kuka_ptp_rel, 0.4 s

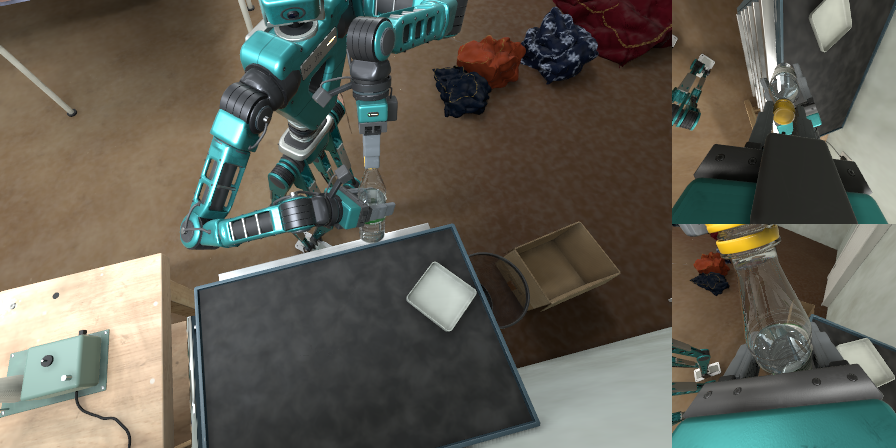R joints -4 58 20 131 -81 66 -50, 389 -227 131, 47 73 -49, 88 -33 35, 63. L joints 104 -12 -68 83 -95 92 -50, 351 -202 245, 24 -35 -91, 49 -76 42, 30. Torso joints 239. Camera 517 -549 781, -26 32 -91, 85 52 -6

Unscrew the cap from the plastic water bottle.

R: PTP_REL {A1 -0.19, A2 -0.07, A3 0.22, A4 0.13, A5 0.00, A6 0.06, A7 0.01}
R: GRIP(58.5)
L: PTP_REL {A1 -0.56, A2 -0.10, A3 0.76, A4 0.14, A5 -0.56, A6 0.51, A7 46.63}
L: GRIP(24.3)
